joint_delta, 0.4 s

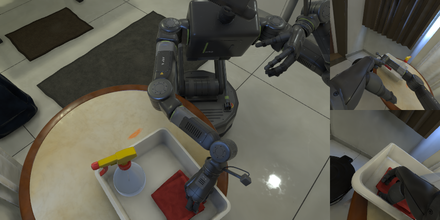R joints 110 12 -80 54 -143 88 -87, 806 -155 699, 17 1 -99, 64 -76 10, 30, tips 15 25 124, 24 69 125, 6 69 126, -10 40 66, -21 39 59. L joints 108 38 -22 132 -96 91 -74, 434 62 1019, 2 -85 -53, -100 1 -5, 96, tips 15 12 123, 21 -106 124, 4 -106 125, -13 -107 122, -28 -104 102. Torso joints 47. Camera 1023 -284 1581, -57 3 -82, 4 100 0

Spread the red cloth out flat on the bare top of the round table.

R499499508486513494490501t500500500i500500500m500500500r500500500l500500500
